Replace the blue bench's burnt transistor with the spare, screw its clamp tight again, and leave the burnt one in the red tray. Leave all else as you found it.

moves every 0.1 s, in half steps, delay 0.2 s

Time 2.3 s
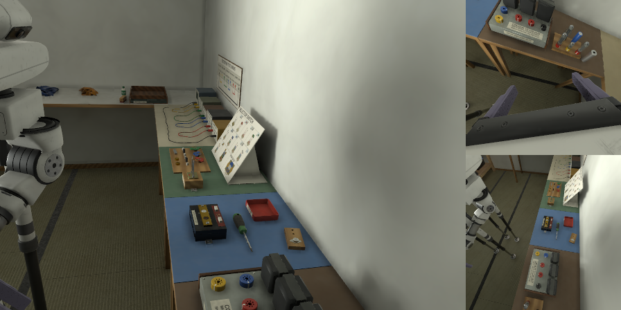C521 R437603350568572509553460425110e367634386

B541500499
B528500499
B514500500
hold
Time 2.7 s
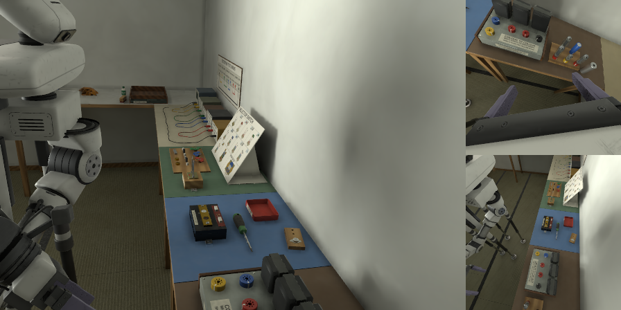C521 R458603353568573509553460425110e385634389

hold
hold
hold
hold
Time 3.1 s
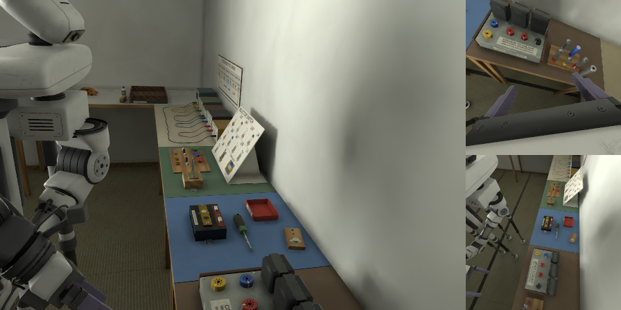C521 R459603353568572509553460425110e385634389

hold
hold
R502498500
R506494502500500498500
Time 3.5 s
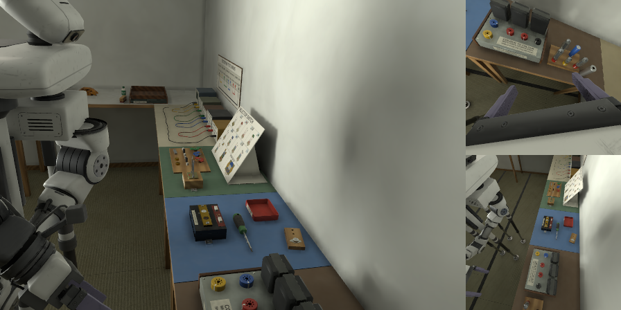C521 R459603353568573509553460425110e385634389

R512486506502498496500
R518476511504498494500e518492493
R526464515506496492500e528488489
R531454521506494490500e534486487
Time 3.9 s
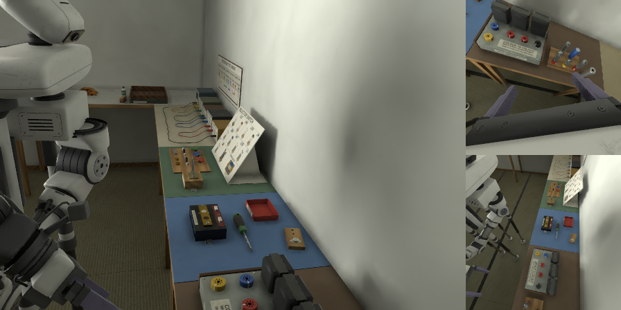C521 R462600354570571511552460425110e387633388

R537446527508494488500e540482485
R543438535510492486500e548480485
R547430541514490486500e554478486
R549420549516488484500e562474486
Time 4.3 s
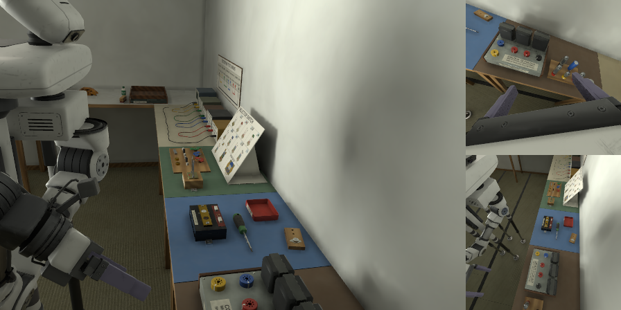C521 R469589360575564519553460425110e396630385

R546412557519484483500e570472488
R546406565521482481500e578470492
R542402573523478481500e584468496
R536398581525474481500e590466503
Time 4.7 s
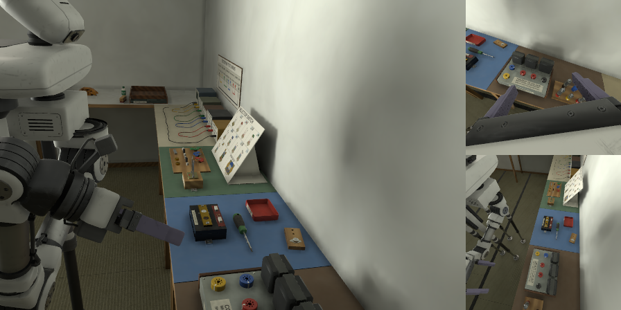C521 R480568374579549537557464426110e411623382

R528394585528470483500e594464509
R517394589530468483500e598462515
R507394592532464485500e601460523
R495396592532458485500e605460533
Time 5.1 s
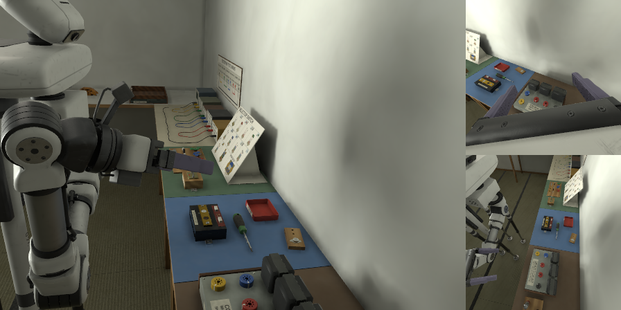C521 R485548390574531560567470432110e430615384

R484400588532452487500e605460543
R472408581534450489500e601460549
R462416571532446493500e600462561
R452424561530442495500e600456571
